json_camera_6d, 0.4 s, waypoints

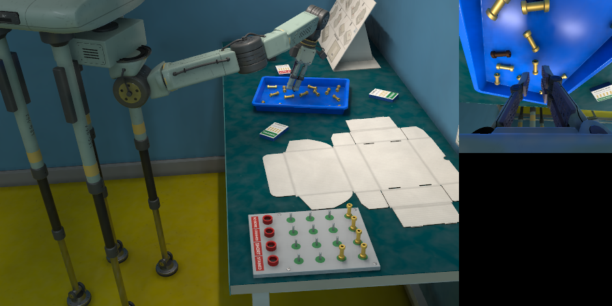R 226 -249 1843, -27 85 46, 16 51 -84, 22. Base. Camera 839, -7 -85 -53
{"arm": {"position": [0.226, -0.249, 1.843], "rotation": [0.948, 0.156, 0.277, 0.163, 0.511, -0.844], "gripper": 0.022}, "base": [0.000, 0.000, 0.000]}

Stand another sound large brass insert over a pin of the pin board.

{"arm": {"position": [0.228, -0.223, 1.860], "rotation": [0.947, 0.149, 0.283, 0.171, 0.511, -0.842], "gripper": 0.022}, "base": [0.000, 0.000, 0.000]}
